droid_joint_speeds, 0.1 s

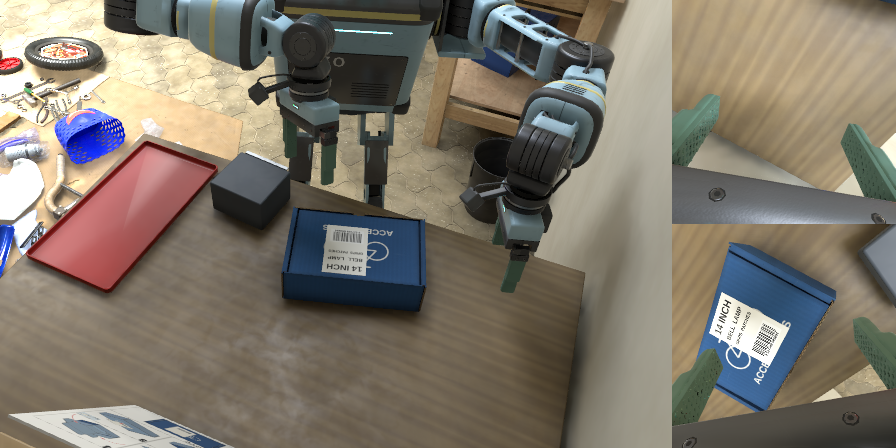R joints 142 24 -96 102 -82 85 -48, 510 -66 209, 27 2 -96, -79 -57 -23, 108. L joints 126 32 -91 64 92 -91 -61, 658 260 154, 12 0 -99, -99 6 -12, 100. Torso joints 400. Base. Camera 1291 -36 906, -68 2 -73, -2 100 5

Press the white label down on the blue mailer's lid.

done
